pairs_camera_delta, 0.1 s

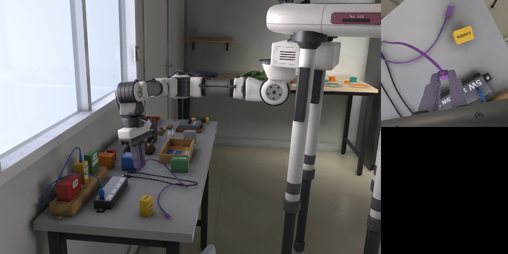R -159 113 1206, 11 97 22, -47 24 -85, 15. Base. Camera 1400, 1 -96 -27

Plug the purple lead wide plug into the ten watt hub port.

position x=-14 y=-4 z=+5 rotation rx=-2.6 ry=+9.1 rz=-1.0 grip=-14 | base forward=+0 left=+0 turn_left=+0.0
